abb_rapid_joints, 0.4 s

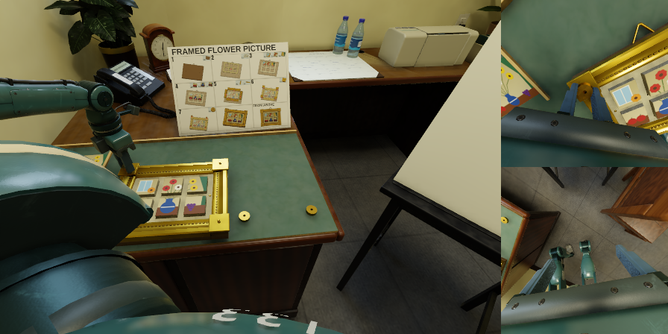R joints 115 50 -92 117 -68 98 -112, 373 -184 1047, 0 0 -100, 0 -100 0, 110. L joints 59 101 -83 87 97 -67 -17, 280 630 815, 0 0 -100, -3 -100 0, 25. Torso joints 340. Base. Head 37 43. Camera 95 51 1274, 58 44 -68, 61 -80 0
T_ROB_R: MoveAbsJ [115.5,49.7,-92.5,116.5,-67.6,97.7,-112.0], vmax, fine, tool0;
T_ROB_R: g_MoveTo 110.0;
T_ROB_L: MoveAbsJ [59.4,100.8,-83.1,86.7,97.2,-67.5,-16.8], vmax, fine, tool0;
T_ROB_L: g_MoveTo 25.1;
Set_torso [340.3];
Set_base [0.0,0.0,0.0];
Set_head [37.3,43.0];

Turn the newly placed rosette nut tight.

T_ROB_R: MoveAbsJ [115.5,49.8,-92.5,116.5,-67.5,97.7,-112.1], vmax, fine, tool0;
T_ROB_L: MoveAbsJ [63.2,100.5,-85.8,86.5,96.9,-68.4,-67.8], vmax, fine, tool0;
T_ROB_L: g_MoveTo 0.0;
Set_base [0.0,-0.2,0.0];
Set_head [37.1,43.0];
